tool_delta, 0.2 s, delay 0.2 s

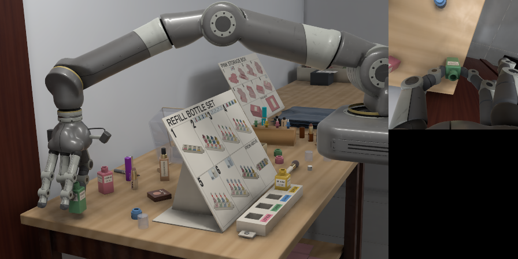R -316 464 1321, -1 100 -3, -29 -3 -96, 27, tips 0 -27 175, 30 107 171, 0 23 178, -30 106 171. Base. Camera 543, -1 24 97, 100 3 0

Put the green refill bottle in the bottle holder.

R500501500500500500485t500527489i500496502m500459479r500498501 B439500497
